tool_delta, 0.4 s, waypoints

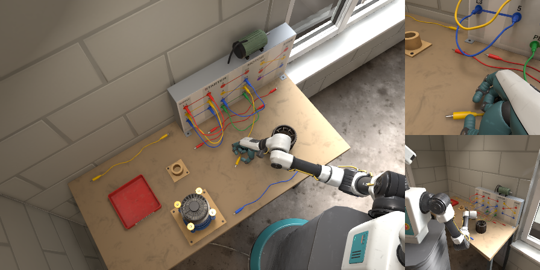R 95 1400 481, -40 84 -36, -67 0 74, 11, tips 18 29 107, 17 66 108, 7 44 74, -10 40 66, -22 39 59. Base. Camera 1418, -4 92 39, 100 5 0

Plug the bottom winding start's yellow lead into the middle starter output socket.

R501494524500499500501t500500500i500500500m500500500r500501499l501501499 B500501500
